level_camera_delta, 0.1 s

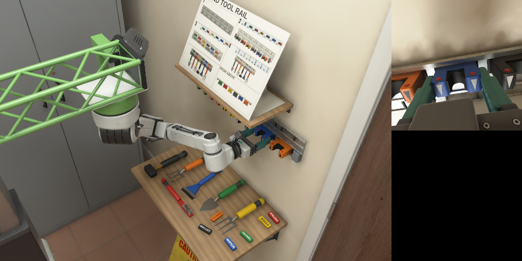R 252 975 1036, 82 0 58, -58 1 82, 69. Base. Camera 1375, 0 68 74, 100 0 0

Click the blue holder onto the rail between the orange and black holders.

R500500500500500500515
